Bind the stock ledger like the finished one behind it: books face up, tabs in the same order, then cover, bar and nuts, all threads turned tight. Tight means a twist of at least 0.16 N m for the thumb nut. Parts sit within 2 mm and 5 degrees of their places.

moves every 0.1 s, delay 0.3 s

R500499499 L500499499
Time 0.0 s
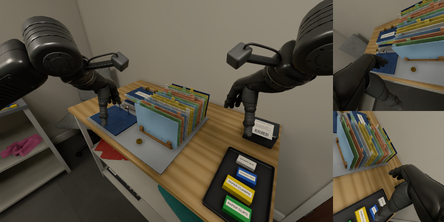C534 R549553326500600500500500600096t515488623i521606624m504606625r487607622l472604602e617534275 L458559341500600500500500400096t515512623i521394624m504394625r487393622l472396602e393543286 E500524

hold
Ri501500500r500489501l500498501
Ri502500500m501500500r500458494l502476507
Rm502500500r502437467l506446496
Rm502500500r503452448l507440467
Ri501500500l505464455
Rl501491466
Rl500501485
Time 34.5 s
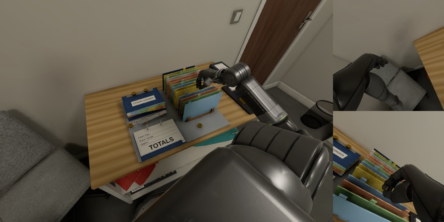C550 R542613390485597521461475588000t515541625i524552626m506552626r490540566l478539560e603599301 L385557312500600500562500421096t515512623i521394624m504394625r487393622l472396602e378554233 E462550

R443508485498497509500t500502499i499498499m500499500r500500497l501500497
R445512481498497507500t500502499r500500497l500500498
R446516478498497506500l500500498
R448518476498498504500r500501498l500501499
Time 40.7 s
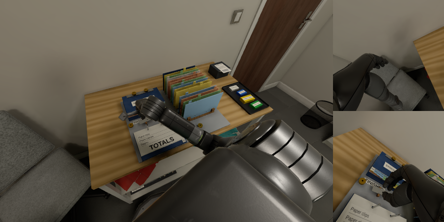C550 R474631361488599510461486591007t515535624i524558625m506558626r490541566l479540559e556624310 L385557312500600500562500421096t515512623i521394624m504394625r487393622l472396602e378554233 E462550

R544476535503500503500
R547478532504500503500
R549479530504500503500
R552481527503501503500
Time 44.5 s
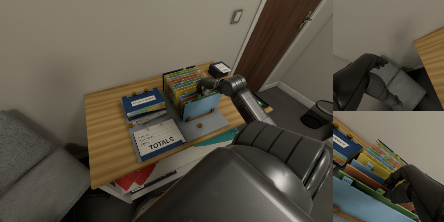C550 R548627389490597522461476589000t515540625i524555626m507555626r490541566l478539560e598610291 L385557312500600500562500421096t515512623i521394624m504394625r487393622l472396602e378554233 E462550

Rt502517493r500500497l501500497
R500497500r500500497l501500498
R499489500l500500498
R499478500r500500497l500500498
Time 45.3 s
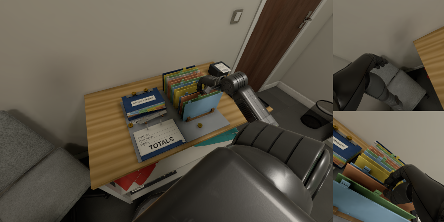C551 R548621389490597522461476589000t515542623i524555625m506555625r490540560l479540554e599608294 L385557312500600500562500421096t515512623i521394624m504394625r487393622l472396602e378554233 E462550

R500440499r500501498l500501498
R500439499
R499446500503499501500
R498455502506499502500r499502499
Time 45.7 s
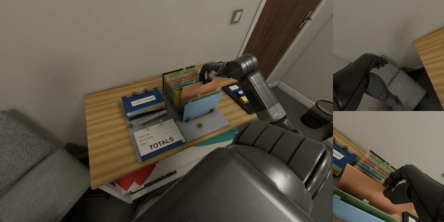C551 R548604389490597522461476589000t515542623i524554625m506555625r490541558l478541553e601603300 L385557312500600500562500421096t515512623i521394624m504394625r487393622l472396602e378554233 E462550

R497472505511498505500
R496484508516497507500
R495493508519496508500
R494494508520496508500
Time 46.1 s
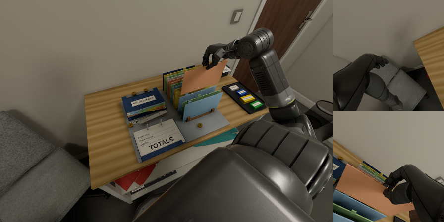C551 R548584390488596527461471587000t515542623i524554625m506555625r490543556l478541551e602594309 L385557312500600500562500421096t515512623i521394624m504394625r487393622l472396602e378554233 E462550

R492495507519496508500
R490496506519497508500
R488496504519497509500
R486496503519498510500
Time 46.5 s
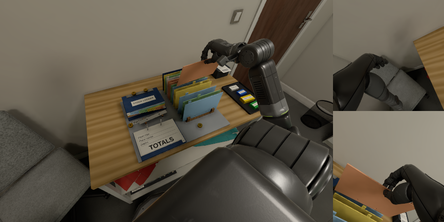C551 R545581394477584549461446575000t515542623i524554625m506555625r489543556l478542551e598603305 L385557312500600500562500421096t515512623i521394624m504394625r487393622l472396602e378554233 E462550

R483497502519498510500
R481498500519499510500
R478499497519499510500
R474500494519499510500
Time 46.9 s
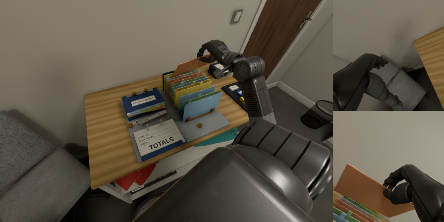C551 R540579397465566567467425557000t515542623i524554625m506555625r489543556l478542551e591613298 L385557312500600500562500421096t515512623i521394624m504394625r487393622l472396602e378554233 E462550

R470503490519499511500
R466506485519500511500
R461510478518501511500
R457513471517502511500
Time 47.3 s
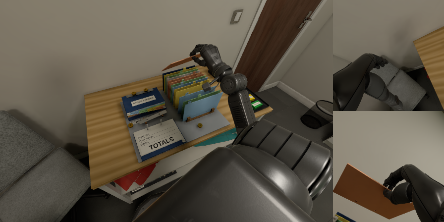C551 R531578397457542580477409535000t515542623i524555625m506555625r489543556l478542551e582622291 L385557312500600500562500421096t515512623i521394624m504394625r487393622l472396602e378554233 E462550

R456518465516502510500
R459521461514502508500
R463526458511502506500i497490496
R467528457509502505500
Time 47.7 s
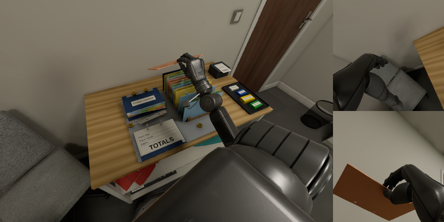C551 R516582388455515588491401513000t515542623i524555625m506555625r489543556l478542551e577626282 L385557312500600500562500421096t515512623i521394624m504394625r487393622l472396602e378554233 E462550

R472531456507501504500
R476533456506501504500
R482536456505501503500
R486538456504501502500
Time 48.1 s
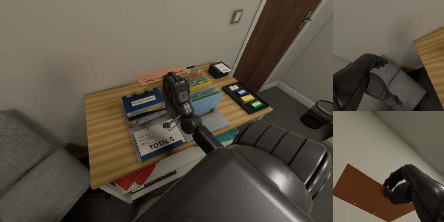C550 R501592372457499591500400498000t515542623i524555625m506555625r489543556l478542551e574629273 L385557312500600500562500421096t515512623i521394624m504394625r487393622l472396602e378554233 E462550

R491541457503500501500
R495542457503500501500e506496488
R499544459e510495495
R503545461502500501500e506496494
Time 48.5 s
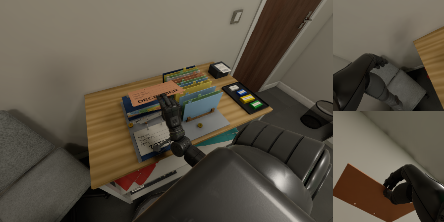C550 R494606354459491591503400492000t515542623i524555625m506555625r489543556l478542551e572629263 L385557312500600500562500421096t515512623i521394624m504394625r487393622l472396602e378554233 E462550

R507544465e502497492
R508540468e504498499
R508532475e505499503
R508524483
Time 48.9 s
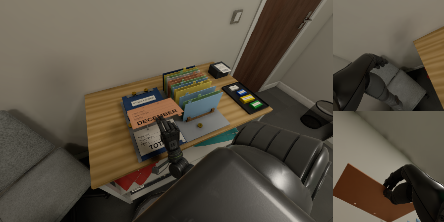C550 R494626336460488591505401489000t515542623i524555625m506555625r489543556l478542551e574627258 L385557312500600500562500421096t515512623i521394624m504394625r487393622l472396602e378554233 E462550

R505513492
R502505498
hold
hold
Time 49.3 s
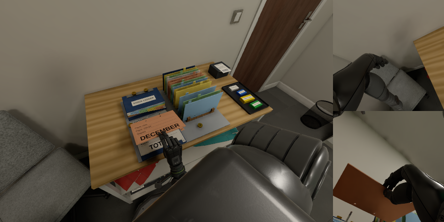C550 R497635328460488591505401489000t515542623i524555625m506555625r489543556l478542551e575627258 L385557312500600500562500421096t515512623i521394624m504394625r487393622l472396602e378554233 E462550

hold
hold
R501503500503500501500
R501507500505500502500
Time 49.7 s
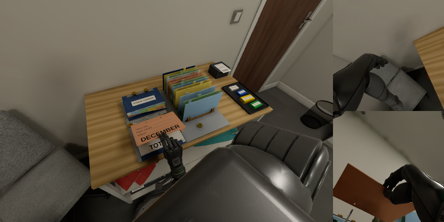C550 R497636328460488591505401489000t515542623i524555625m506555625r489543556l478542551e575627258 L385557312500600500562500421096t515512623i521394624m504394625r487393622l472396602e378554233 E462550

R501511500507500503500
R501513501507500503500
R501512501507500502500
R501510501506500502500
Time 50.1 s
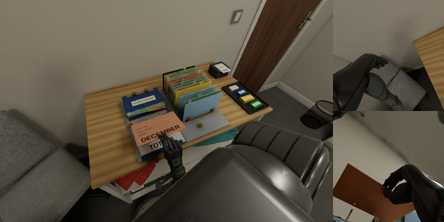C550 R497638328460483590507401485000t515542623i524555625m506555625r489543556l478542551e573628259 L385557312500600500562500421096t515512623i521394624m504394625r487393622l472396602e378554233 E462550

R501509500
R501508500
R500507500
R500506500
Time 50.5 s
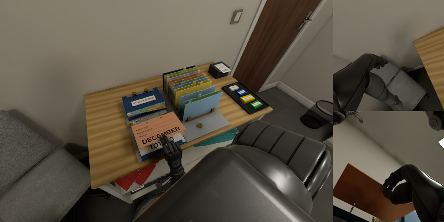C550 R498643328461474588510403476000t515542623i524555625m506555625r489543556l478542551e567631264 L385557312500600500562500421096t515512623i521394624m504394625r487393622l472396602e378554233 E462550

R500505499
R500504499
R501504500
R502504501
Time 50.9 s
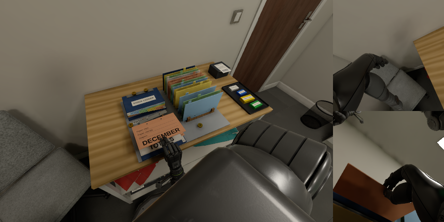C550 R498645328461474588510403476000t515542623i524555625m506555625r489543556l478542551e565631264 L385557312500600500562500421096t515512623i521394624m504394625r487393622l472396602e378554233 E462550

R501504501
R500504500
R499507500
R500511500499500500500
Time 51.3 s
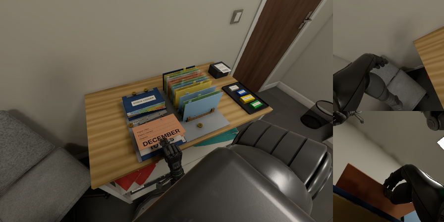C550 R498647328461474588510403476000t515542623i524555625m506555625r489543556l478542551e564632265 L385557312500600500562500421096t515512623i521394624m504394625r487393622l472396602e378554233 E462550

R500510500497500499500
R500507500495500497500
R500505501493500497500
R500504501493500497500
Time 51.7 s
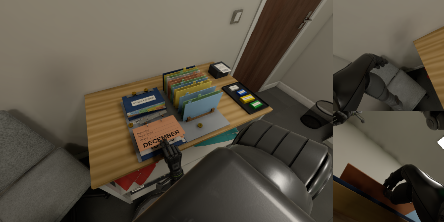C550 R498651328461475588510403477000t515542623i524555625m506555625r489543556l478542551e562632266 L385557312500600500562500421096t515512623i521394624m504394625r487393622l472396602e378554233 E462550

R500503501493500497500
R500503500492500496500
R501502499490500495500e517494494
R501502499488500495500e522492497
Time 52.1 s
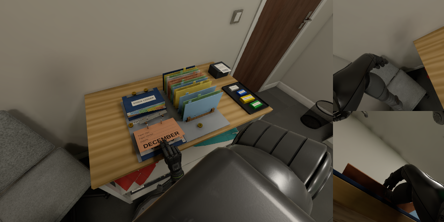C550 R498653328460484590506401486000t515542623i524555625m506555625r489543556l478542551e564632264 L385557312500600500562500421096t515512623i521394624m504394625r487393622l472396602e378554233 E462550

R501502499488500495500
R501502499490500496500
R500500500494500497500
R500500500
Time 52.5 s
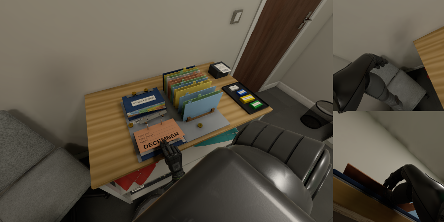C550 R498655328459500591499400500000t515542623i523555625m506555625r489543556l478542551e570629261 L385557312500600500562500421096t515512623i521394624m504394625r487393622l472396602e378554233 E462550

Rt501517493m500492496
hold
hold
R500498500t500509497i499495498m499496498
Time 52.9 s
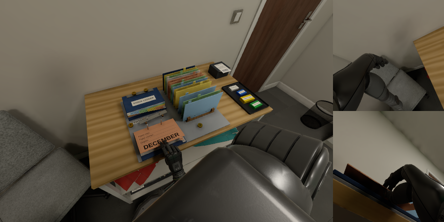C550 R498656328459508591496400507000t515542624i523554625m506554625r489543556l478542551e574628259 L385557312500600500562500421096t515512623i521394624m504394625r487393622l472396602e378554233 E462550

Rt500501500i500499500m499500500
R500498500t500499500i500501500m500501500
Rt500499500i500502500m500502500
R501498499t500499500i500502500m500502500
R502498497i500502500
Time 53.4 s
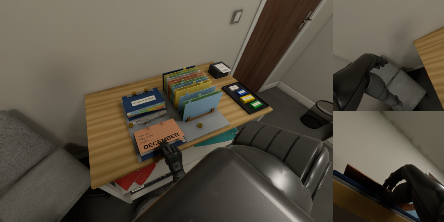C550 R498656328459508591496400507000t514540624i524555625m506555625r489543556l478542551e574628259 L385557312500600500562500421096t515512623i521394624m504394625r487393622l472396602e378554233 E462550

R504499493t500499499i500501500
R505499490
R505498488
R505496488
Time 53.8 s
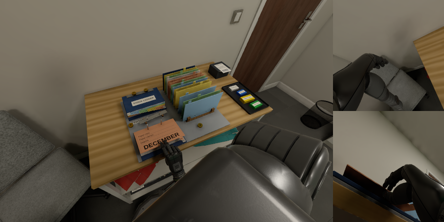C550 R498655327459508591496400507004t514538624i524557625m506557625r489543556l478542551e574627258 L385557312500600500562500421096t515512623i521394624m504394625r487393622l472396602e378554233 E462550

R505490489r500499502l500499501
R504483493t500499501m500501500r501496504l501497503
R499475506499500500500t501498501r500499505l501498505
R494470520i500501500r500499503l501499503e511496507
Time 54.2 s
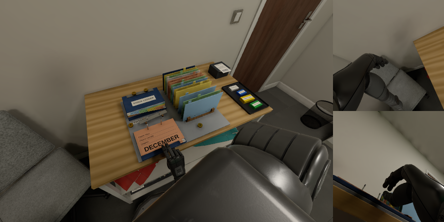C550 R501653322459508591496400507005t514538623i524557625m506557625r490543556l478541551e577625255 L385557312500600500562500421096t515512623i521394624m504394625r487393622l472396602e378554234 E462550

R491464532499499499500r500501504l500500502e510498513
R491461539l500501503e509498516
R492459544499498499500r500501503
R493459547498498499500r500500502l501500502
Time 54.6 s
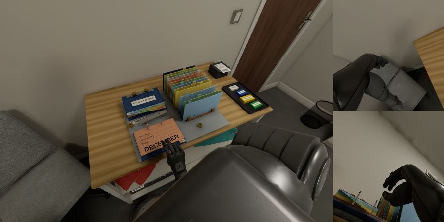C550 R499642328459510591495400509007t515536624i524558625m506558625r490541561l478539555e581623256 L385557312500600500562500421096t515512623i521394624m504394625r487393622l472396602e378554234 E462550

R496461548497498498500
R498462550497497498500r500499501l500500501
R501466551497497497500r500499501l500500501
R504468554497497497500
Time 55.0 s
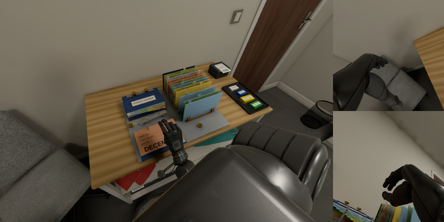C550 R496627346457513589493401511007t515536624i524558625m506558625r490541565l479539558e583623263 L385557312500600500562500421096t515512623i521394624m504394625r487393622l472396602e378554233 E462550

R507472555496497496500
R509474556495497496500e502498535
R512477557494496495500e503495537
R515480558493496495500e502493537
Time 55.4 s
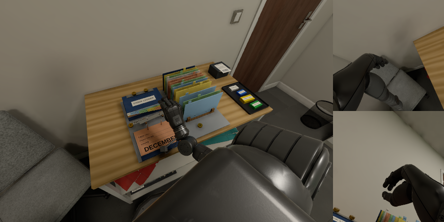C550 R497615367454519587488402515007t515536624i524558625m506558625r490540566l479539559e584624274 L385557312500600500562500421096t515512623i521394624m504394625r487393622l472396602e378554233 E462550

R519484558492497494500e502491536
R521488559491497493500e502489538
R524492558490497492500e502487537
R527494558489498491500e499487537
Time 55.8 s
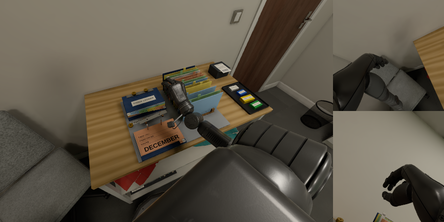C550 R501608386451528582482404521007t515536624i524558625m506558625r490540566l479539559e585622285 L385557312500600500562500421096t515512623i521394624m504394625r487393622l472396602e378554233 E462550

R530498556487499490500e490492532
R530501552485500489500e486493531
R530505545483501488500e488491530
R529508537482502488500e494485529
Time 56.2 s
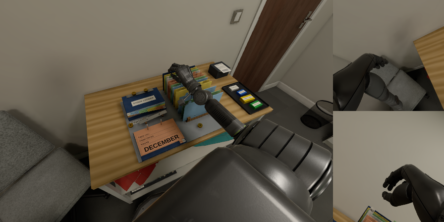C551 R512605411452547574468412535007t515536624i524558625m506558625r490540566l479539559e585615303 L385557312500600500562500421096t515512623i521394624m504394625r487393622l472396602e378554233 E462550

R527508528482504488500
R524508519482505489500
R520509511482506490500
R517508505482507490500
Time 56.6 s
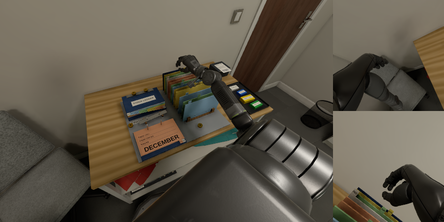C551 R522609425461567563458426552007t515536624i524558625m506558625r490540566l479539559e582612312 L385557312500600500562500421096t515512623i521394624m504394625r487393622l472396602e378555233 E462550

R513506498482508491500
R511506494482508492500
R508505490483508493500
R505505488485507494500
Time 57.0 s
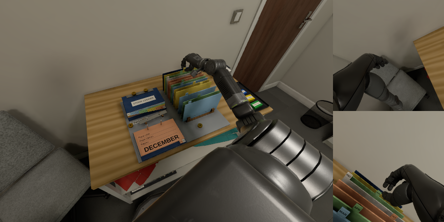C551 R530613429476585546454448572007t515536624i524558625m506558625r490540566l479539559e582606320 L385557312500600500562500421096t515512623i521394624m504394625r487393622l472396602e378555233 E462550

R503502488488506495500
R501501489491505497500
hold
R500499496498501499500
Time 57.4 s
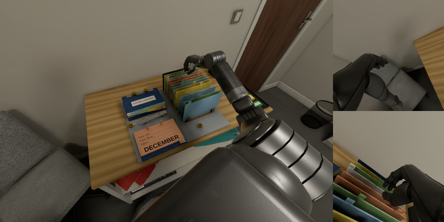C551 R534617424488596527459471587007t515536624i524558625m506558625r490540566l479539559e582602324 L385557312500600500562500421096t515512623i521394624m504394625r487393622l472396602e378555233 E462550

hold
hold
hold
hold
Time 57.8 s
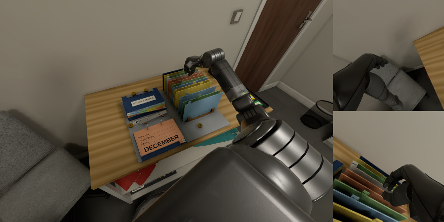C551 R534617423491597522461476589007t515536624i524558625m506558625r490540566l479539559e582601325 L385557312500600500562500421096t515512623i521394624m504394625r487393622l472396602e378554233 E462550

hold
R499498498
R499497497
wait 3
R500507499
R499516498
R499520498
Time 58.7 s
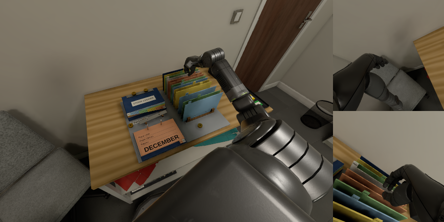C551 R534617422491597522461476589007t515536624i524558625m506558625r490540566l479539559e582601325 L385557312500600500562500421096t515512623i521394624m504394625r487393622l472396602e378554233 E462550

R500516498
R500512498
R500510498
R500507499
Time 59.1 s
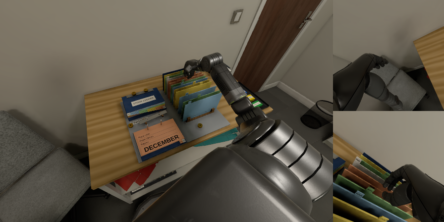C551 R534623422491597522461476589007t515536624i524558625m506558625r490540566l479539559e582604323 L385557312500600500562500421096t515512623i521394624m504394625r487393622l472396602e378554233 E462550

R500507498
R500505498t499497501
Rt499495501
R500502498t499493502
